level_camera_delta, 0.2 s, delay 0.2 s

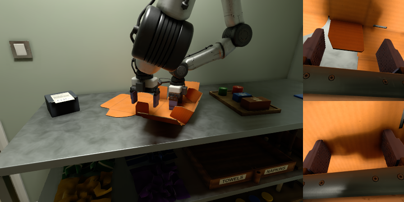R 121 332 791, 0 100 0, 39 0 92, 89. L -27 272 675, 0 100 0, 92 0 -40, 89. Base. Camera 347, 0 37 93, 100 0 0

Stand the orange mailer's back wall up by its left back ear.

R501508501500499500501 L514496493500500500500 B500500500
